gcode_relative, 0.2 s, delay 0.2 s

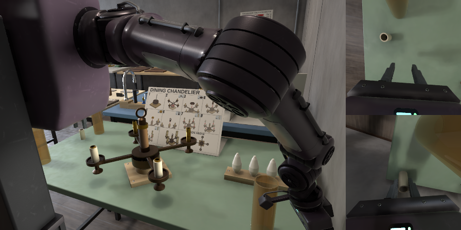R 156 -640 817, 10 -29 -95, 95 32 0, 26. L 467 354 895, 0 0 -100, 3 -100 0, 46. Base. Camera -360 -500 1308, 87 36 -33, 37 -93 -5

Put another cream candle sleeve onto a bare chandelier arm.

T1 G91 G1 X0.8 Y0.0 Z15.6 A0.2 B0.1 C0.0 S18.2
